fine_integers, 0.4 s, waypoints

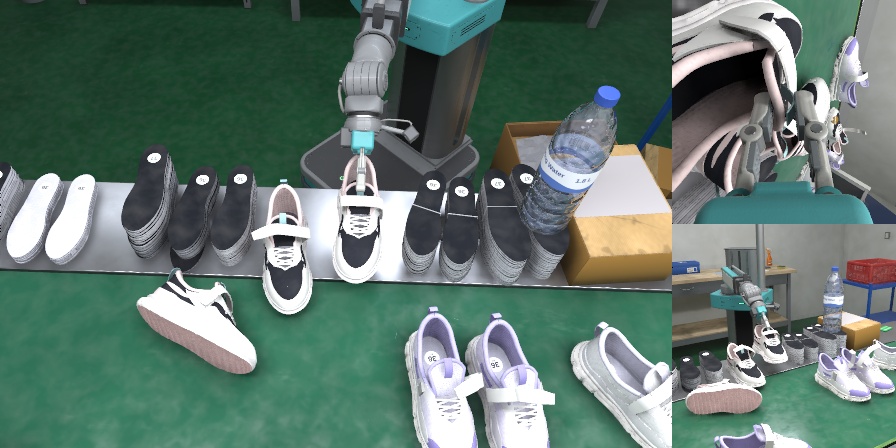R 616 425 974, 56 54 -62, 44 44 78, 15. Camera 1086 860 1732, -40 -43 -81, -73 68 0
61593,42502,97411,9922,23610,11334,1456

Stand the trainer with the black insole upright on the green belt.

65076,45337,97271,9942,23659,11260,0
